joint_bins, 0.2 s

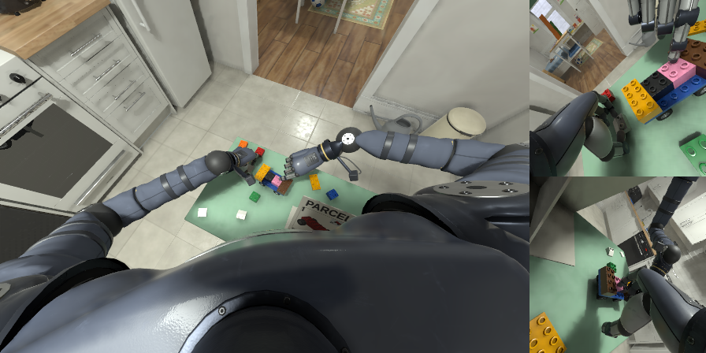R joints 28 68 -66 116 108 -38 -98, 338 -164 63, 24 29 -93, -31 93 21, 52, tips 15 1 124, 15 93 126, 6 44 74, -10 40 66, -21 39 60. L joints 36 27 -75 105 23 -56 31, 418 -18 11, 0 0 -100, -68 73 0, 15, tips 18 -25 108, 18 -66 109, 6 -44 66, -10 -41 58, -21 -41 53. Torso joints 709. Base. Head -13 67. Camera 106 -12 655, 38 -8 -92, -22 -98 0

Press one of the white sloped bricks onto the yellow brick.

128 128 128 128 128 128 128 134 128 128 128 127 127 128 128 128 128 128 128 128 128 128 128 132 129 131 138 132 117 129 1 128 128 128 128 128 128 128 128 127 128 128 128 128 128 127 128 128 128 128 128 128
